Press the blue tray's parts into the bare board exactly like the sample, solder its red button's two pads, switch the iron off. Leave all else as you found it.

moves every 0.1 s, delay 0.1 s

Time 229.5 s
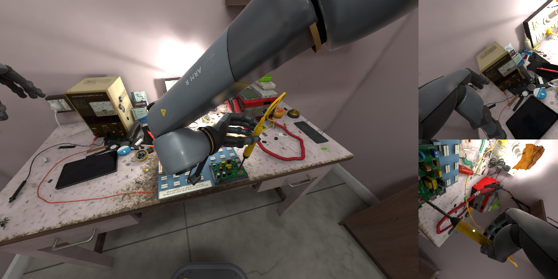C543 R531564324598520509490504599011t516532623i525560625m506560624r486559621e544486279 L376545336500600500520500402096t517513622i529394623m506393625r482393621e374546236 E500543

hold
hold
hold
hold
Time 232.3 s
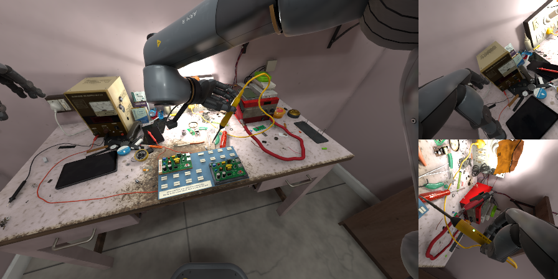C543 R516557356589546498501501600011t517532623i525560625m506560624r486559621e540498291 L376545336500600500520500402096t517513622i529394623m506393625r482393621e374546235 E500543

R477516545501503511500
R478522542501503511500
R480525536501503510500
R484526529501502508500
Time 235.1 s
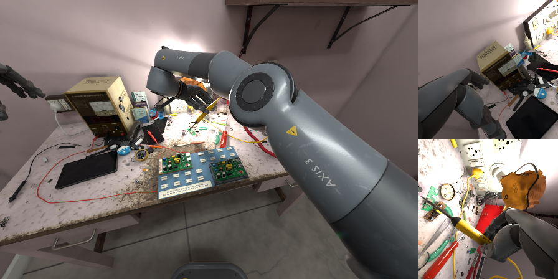C543 R499578383574566492508503600011t517532623i525560625m506559624r486558621e525526302 L376545336500600500520500402096t517513622i529394623m506393625r482393621e374546235 E500543

R519469476499498497500
R522470470498498496500e527457486
R527477465498497495500
R532485463498497495500
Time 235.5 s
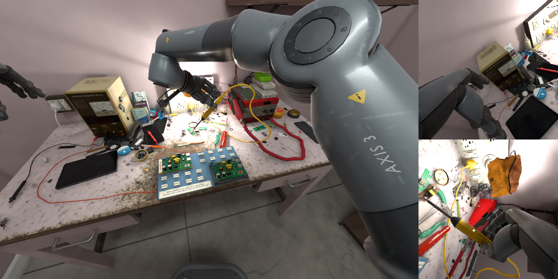C543 R508565372578562495504504600011t517532623i525560625m506559624r486558621e540505297 L376545336500600500520500402096t517513622i529394623m506393625r482393621e374546235 E500543

R534490463497497495500
R534492463497497495500
R533493462498498495500
R533493462498498495500
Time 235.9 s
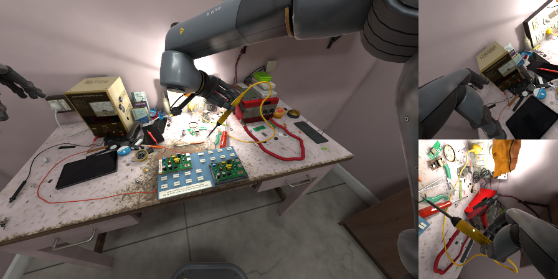C543 R521560357582557497499506600011t517532623i525560625m506559624r486558621e551495290 L376545336500600500520500402096t517513622i529394623m506393625r482393621e374546235 E500543

R534493462498497495500
R534494462497497495500
R533498462497498495500e527489475
R531504464498498495500
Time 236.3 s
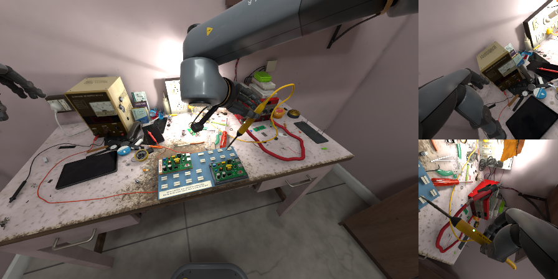C543 R536557341586551501494509599011t517532623i525560625m506560624r486558621e566487280 L376545336500600500520500402096t517513622i529394623m506393625r482393621e374546235 E500543

R523513474499498496500
R514519485499499497500
R507515493
R502507498
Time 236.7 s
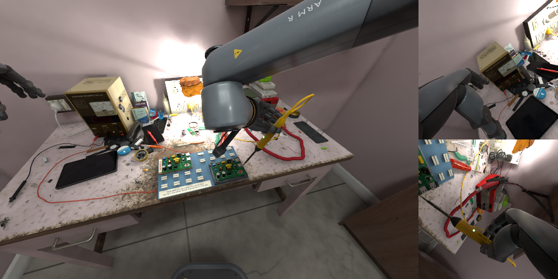C543 R547563329589545503492511599011t517532623i525560625m506559624r486558621e573485275 L376545336500600500520500402096t517513622i529394623m506393625r482393621e374546236 E500543

hold
hold
hold
hold
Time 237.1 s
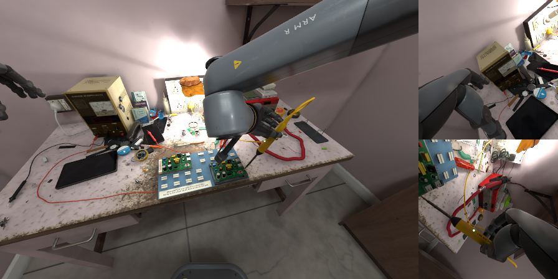C543 R548563328589545502492511599011t517532623i525560625m506559624r486558621e573486275 L376545336500600500520500402096t517513622i529394623m506393625r482393621e374546236 E500543

R500500499500501501500
R500501498
R500502499
R500502500
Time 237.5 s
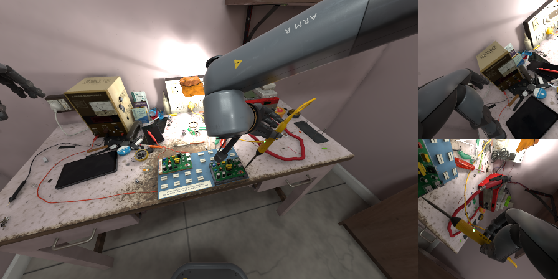C543 R547564328589546501493511599011t517532623i525560625m506559624r486558621e573486275 L376545336500600500520500402096t517513622i529394623m506393625r482393621e374546236 E500543

R500503500
R500504500
R500504500
R500504500
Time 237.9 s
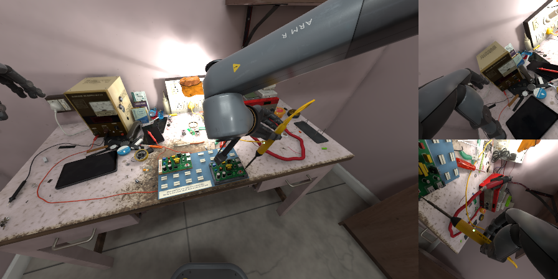C543 R547565328589546501493511599011t517532623i525560625m506559624r486558621e573486276 L376545336500600500520500402096t517513622i529394623m506393625r482393621e374546236 E500543

R500503500
R500502500
hold
hold
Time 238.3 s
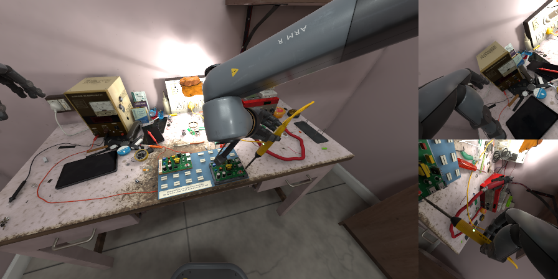C543 R547567328589546501493511599011t517532623i525560625m506560624r486558621e572486277 L376545336500600500520500402096t517513622i529394623m506393625r482393621e374546236 E500543

hold
Rt503533485
hold
hold
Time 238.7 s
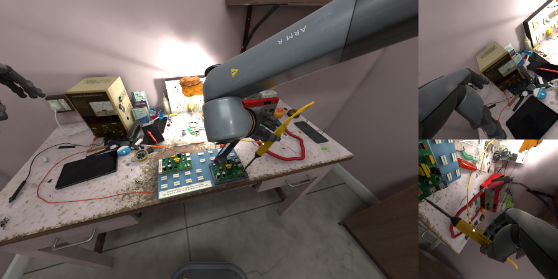C543 R547567328589546501493511599011t517532623i525560625m506560624r486558621e572486277 L376545336500600500520500402096t517513622i529394623m506393625r482393621e374546236 E500543

hold
hold
hold
hold
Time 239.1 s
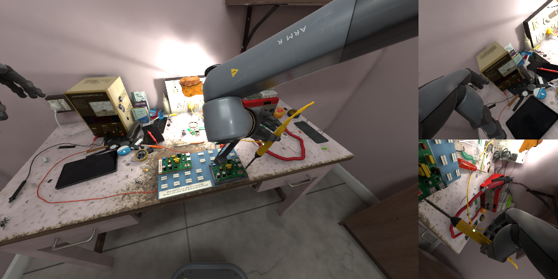C543 R547567328589546501493511599011t517532623i525560625m506560624r486558621e572486277 L376545336500600500520500402096t517513622i529394623m506393625r482393621e374546236 E500543

hold
hold
hold
R500497499
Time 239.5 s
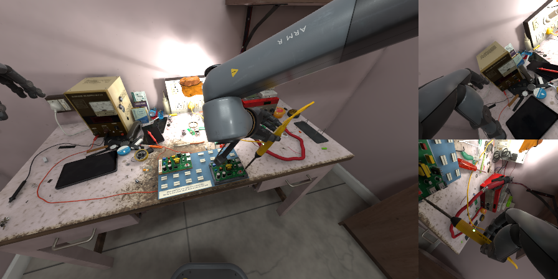C543 R547567328589546501493511599011t517532623i525560625m506560624r486558621e572486277 L376545336500600500520500402096t517513622i529394623m506393625r482393621e374546236 E500543

R500494499
R500493500
R500493500
R500494500
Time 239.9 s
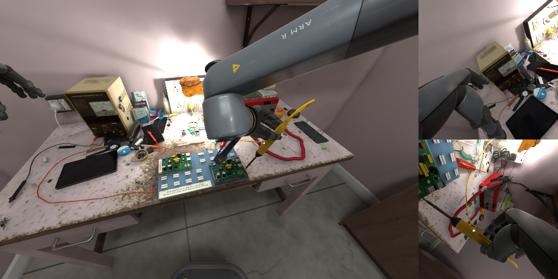C543 R547565328589546502493511599011t517532623i525560625m506560624r486558621e573486276 L376545336500600500520500402096t517513622i529394623m506393625r482393621e374546236 E500543

R500496500
hold
hold
hold
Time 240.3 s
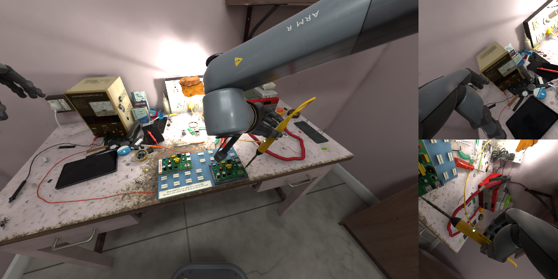C543 R547563328589546501493511599011t517532623i525560625m506560624r486558621e574486275 L376545336500600500520500402096t517513622i529394623m506393625r482393621e374546236 E500543

R503495501502502502500
R506489502504505503500
R509485504507509505500
R511485505509512508500
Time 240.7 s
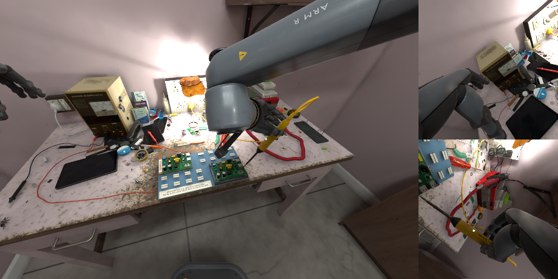C543 R549560329587549499498507600011t517532623i525560625m506560624r486559621e576485273 L376545336500600500520500402096t517513622i529394623m506393625r482393621e374546236 E500543

R511493504510513509500
R510502502511514510500
R508509502512515510500e501502503
R506513502512515510500e499502505
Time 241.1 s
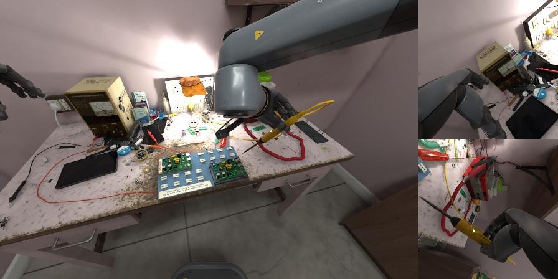C543 R553558330579561491516494599011t516532623i525560625m506560624r486559621e580486272 L376545336500600500520500402096t517513622i529394623m506393625r482393621e374546236 E500543

R503516502512515511500
R501517502512515511500
R500519502511515510500
R498519503511515510500
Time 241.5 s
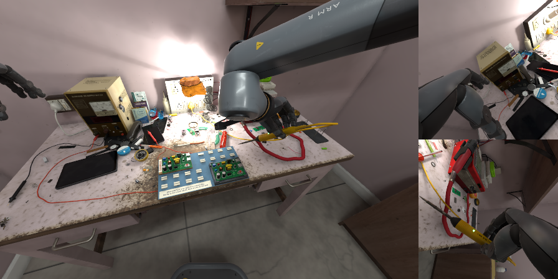C543 R554566331565575487540481590011t516532623i525560625m506560624r486559621e579488275 L376545336500600500520500402096t517513622i529394623m506393625r482393621e374546236 E500543

R496520504512515511500
R493521505512515511500
R491522506512515511500
R489523507512514511500
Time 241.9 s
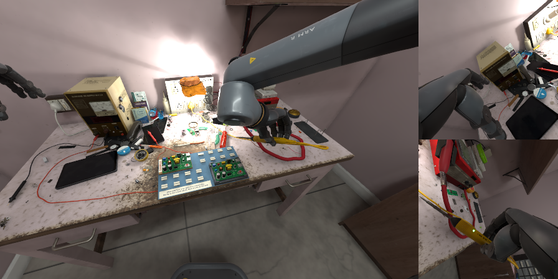C543 R552575332548587488563475574011t516532623i525560625m506560624r486559621e578492281 L376545336500600500520500402096t517513622i529394623m506393625r482393621e374546236 E500543

R487524509512514511500
R485524511512515511500
R484523512512515511500e486511516
R483523514512515511500
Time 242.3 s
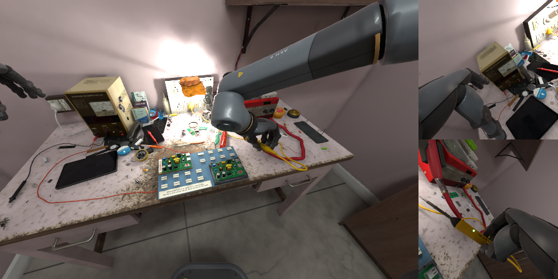C543 R545586337531595496581476553011t516532623i525560625m506560624r486559621e574497289 L376545336500600500520500402096t517513622i529394623m506393625r482393621e374546236 E500543

R482525518511515510500
R483526523510515510500
R490528532508515507500
R498529538505514504500
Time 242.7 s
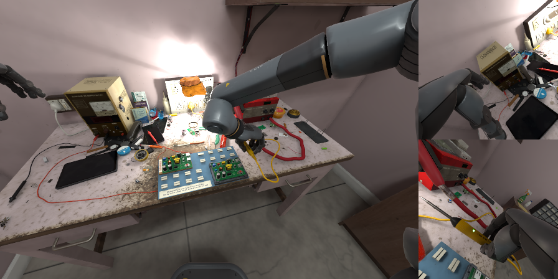C543 R537597345516599506594483529011t516532623i525560625m506560624r486559621e567504297 L376545336500600500520500402096t517513622i529394623m506393625r482393621e374546236 E500543

R503527532502509502500
R506524521501504500500
R505515510
R503506504
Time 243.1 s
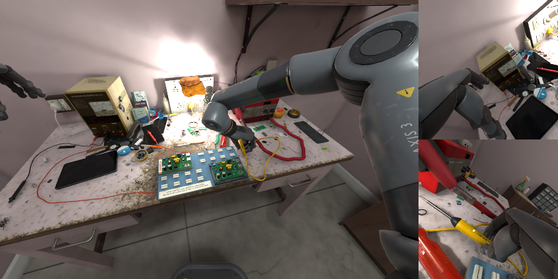C543 R537611359514599508598485513011t516532623i525560625m506560624r486559621e561517306 L376545336500600500520500402096t517513622i529394623m506393625r482393621e374546235 E500543

hold
R501501501
hold
Rt505534485m500490496
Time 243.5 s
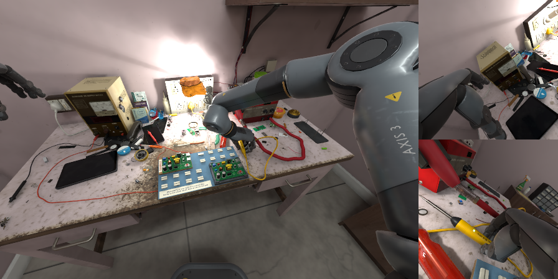C543 R538611360514599509598485513011t516532623i525560625m506560624r486559621e562517306 L376545336500600500520500402096t517513622i529394623m506393625r482393621e374546236 E500543

R500500500
hold
Rt504533486
Rt503524491i499486494m500494497r500499499
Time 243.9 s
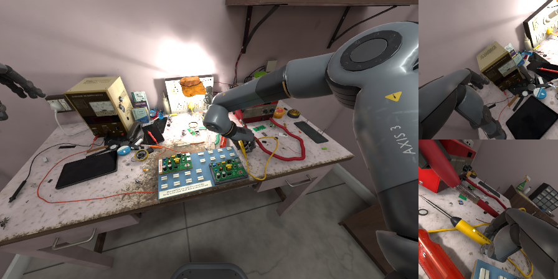C543 R537611360514599509598485513011t517532623i525560625m506560625r486559621e562517306 L376545336500600500520500402096t517513622i529394623m506393625r482393621e374546236 E500543

Rt501507497i500499498m500503499r500504500
Rt500494500i501508500m500509500r499507500
Rt500492500i501509500m500509500
Rt500491500i501508500m500508500r499508500
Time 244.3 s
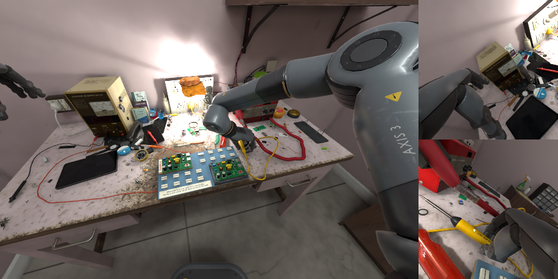C543 R537611360514599509598485513015t517532623i525563624m506563624r486562621e562517306 L376545336500600500520500402096t517513622i529394623m506393625r482393621e374546236 E500543

Rt501493500i500504500m500504500r500505500
Rm500501500
Rm500499500
hold
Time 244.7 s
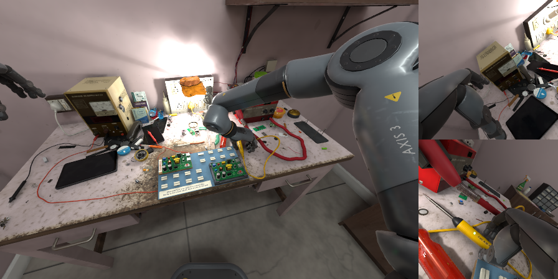C543 R537611360514599509598485513032t517522623i526570625m506570624r485569621e562517306 L376545336500600500520500402096t517513622i529394623m506393625r482393621e374546236 E500543

Rt500500501
Rt500501500
Rt500502500i500500501
Rt500502500
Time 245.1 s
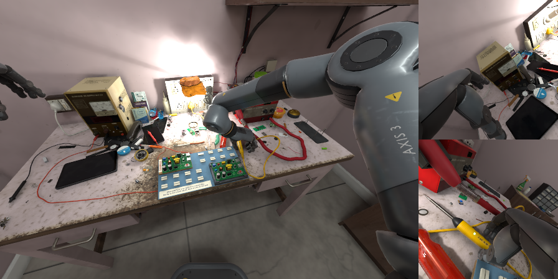C543 R537611360514599509598485513031t517522624i526570625m506569624r485570621e562517306 L376545336500600500520500402096t517513622i529394623m506393625r482393621e374546236 E500543

R500499500
R500495499t499502500i500499499
R498490499t499502500
R494481498
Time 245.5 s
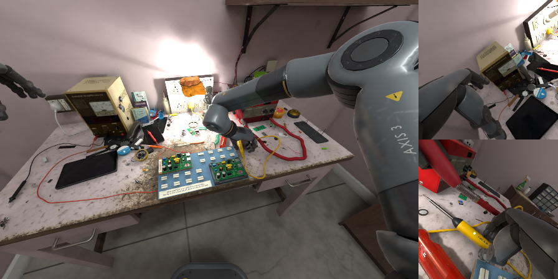C543 R537611359514599509598485513030t517523624i525569625m506569624r485570621e562517306 L376545336500600500520500402096t517513622i529394623m506393625r482393621e374546235 E500543

R490472497t500502500
R481466496t500501500
R474465496
R474467498t500499500e485487493
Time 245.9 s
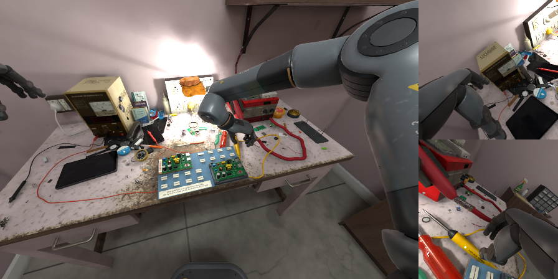C543 R532599358513599509598485513028t516525624i525568624m506569624r485570621e561512303 L376545336500600500520500402096t517513622i529394623m506393625r482393621e374546236 E500543

R477471499
R484478499
R490487500
R495494501
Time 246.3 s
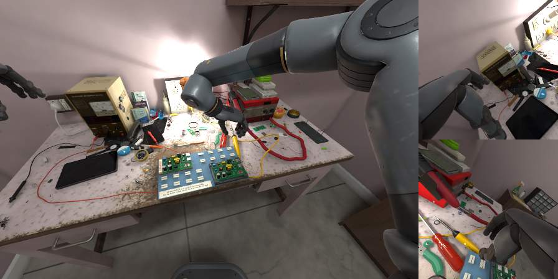C543 R523587357514599509598485513028t516524624i525568624m506569624r485570621e555507301 L376545336500600500520500402096t517513622i529394623m506393625r482393621e374546236 E500543

hold
hold
hold
Rt505502500i500505501m500500501
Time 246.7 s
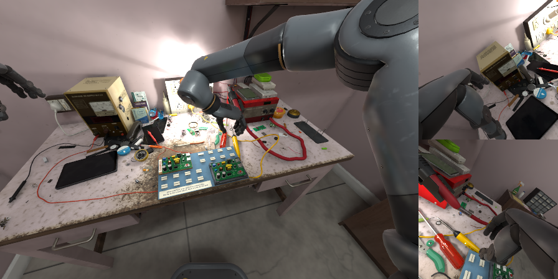C543 R521585358514599509598485513028t516524624i525568624m506569624r485570621e554507300 L376545336500600500520500402096t517513622i529394623m506393625r482393621e374546235 E500543

Rt529515497i502522500m500511503r500505501
Rt548535485i505549492m500542502r498524502
Rt547552469i506558480m500562492r495552493
Rt521560458i505547477m500568475r494564478
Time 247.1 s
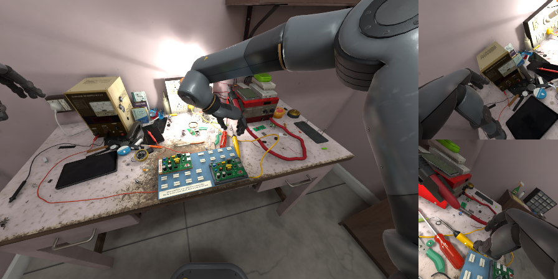C543 R521585358514599509598485513038t555544617i529603623m506595629r484584623e554507300 L376545336500600500520500402096t517513622i529394623m506393625r482393621e374546235 E500543

Rt496548464i503528479r495545478
Rm500520484r498521485
Rt491509495i500504496m500504496
Rt495498505i499493507m500475517r501492507
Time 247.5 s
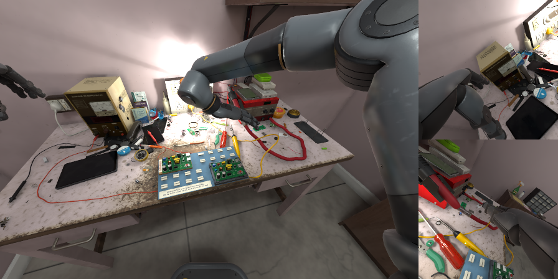C543 R521585358514599509598485513029t563600576i533641599m506650604r479639602e554507300 L376545336500600500520500402096t517513622i529394623m506393625r482393621e374546235 E500543

Rt492489513i498484514m500421517r505450519
Rt484483515i498479516m500395479r508407496
Rt477482512i497478514m500419443r507412456
Rt482487507r503448443
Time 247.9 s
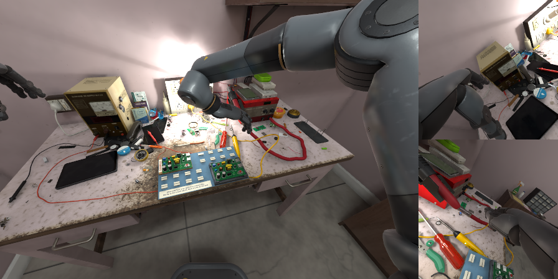C543 R521585358514599509598485513000t554591588i531626611m506574621r484588620e554507300 L376545336500600500520500402096t517513622i529394623m506393625r482393621e374546235 E500543

Rt491493502i499490505
Rt497496502m500501493r500499487
Rt498498501m500501498r500500494
R499500501501497501500r500501496
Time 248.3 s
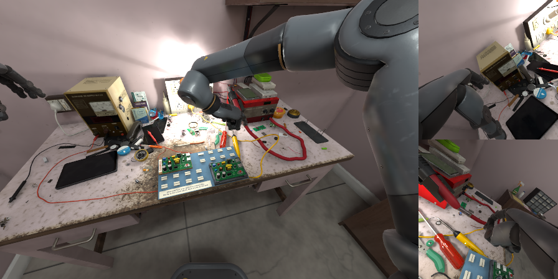C543 R521585358514599509598485513000t537578595i530610620m506540566r487537563e554507300 L376545336500600500520500402096t517513622i529394623m506393625r482393621e374546235 E500543

R496502504503493501500t499500499m500500499r500501497
R492504509505488501500
R488506514508482502500
R486507516510479502500
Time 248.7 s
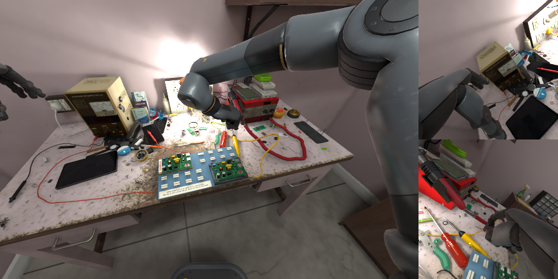C543 R518587361510598516595485526000t535577594i530610620m506541565r487538560e555506300 L376545336500600500520500402096t517513622i529394623m506393625r482393621e374546236 E500543

R485507516510478502500
R485508517510477502500
R486508518511476502500
R486508518511477503500
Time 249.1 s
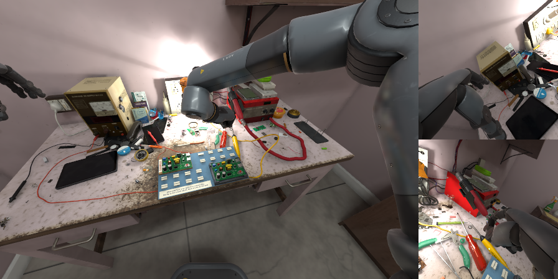C543 R511590369499595532582482555000t535578594i530610620m506540564r487538560e557505299 L376545336500600500520500402096t517513622i529394623m506393625r482393621e374546236 E500543

R486507517510477503500
R486508518510477502500e503499499
R486508518511477502500
R486508518511477503500
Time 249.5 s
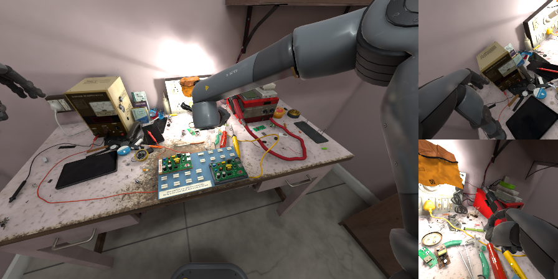C543 R505593376485589542562475575000t535578594i530610620m506540564r487538560e558505299 L376545336500600500520500402096t517513622i529394623m506393625r482393621e374546236 E500543

R486509519511477503500
R485511523510478502500
R483514530509479502500
R482517538508483502500
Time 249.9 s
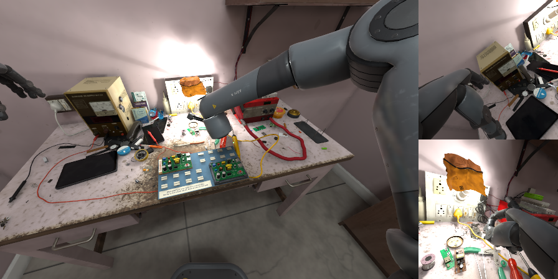C543 R496597387464581546531463588000t535578594i530610620m506540564r487538560e559512303 L376545336500600500520500402096t517513622i529394623m506393625r482393621e374546236 E500543

R482519543505490502500
R483519543503496501500
R485518541
R489514533501500501500e475529507
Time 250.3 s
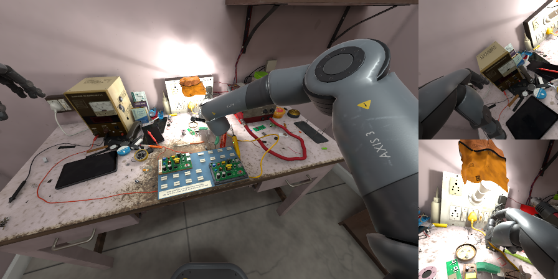C543 R489604402457578546519459589000t535578594i530610620m506540564r487538560e554524309 L376545336500600500520500402096t517513622i529394623m506393625r482393621e374546235 E500543

R493509522e482521504
R496504512
hold
hold
